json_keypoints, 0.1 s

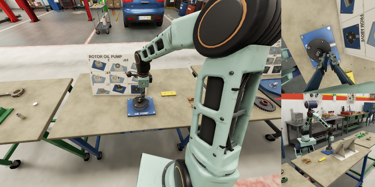R 434 229 84, -1 -1 -100, 97 26 -1, 9. Base. Head 12 48. Camera -3 151 601, 66 14 -74, 21 -98 0
{"arm": {"points": [435.3, 229.7, 203.9, 420.4, 225.4, 84.1, 448.1, 232.8, 83.8]}, "base": [0.0, 0.0, 0.000], "head": [0.208, 0.837]}

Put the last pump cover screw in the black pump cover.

{"arm": {"points": [435.0, 231.3, 202.9, 425.1, 233.7, 83.0, 444.5, 228.7, 82.9]}, "base": [-0.1, 0.3, 0.000], "head": [0.206, 0.836]}
